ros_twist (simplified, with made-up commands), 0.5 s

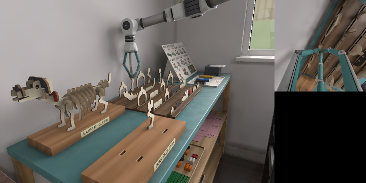R 562 -633 107, 0 0 -100, -87 49 0, 3, tips 0 -7 200, 5 6 199, -7 6 199. Base. Camera 471 459 342, 6 -95 -29, -100 -4 -5

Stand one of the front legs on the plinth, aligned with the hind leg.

twist: {linear: {x: -0.001, y: 0.119, z: 0.119}, angular: {x: 0.00, y: 0.00, z: 0.00}}
gripper: {position: 0.009}
thumb: {thumb_x: 0.000, thumb_y: 0.000, thumb_z: 0.000}
index: {index_x: 0.000, index_y: 0.000, index_z: 0.000}
middle: {middle_x: 0.000, middle_y: 0.000, middle_z: 0.000}
cmd_vel: {linear: {x: 0.000, y: 0.000}, angular: {z: 0.000}}
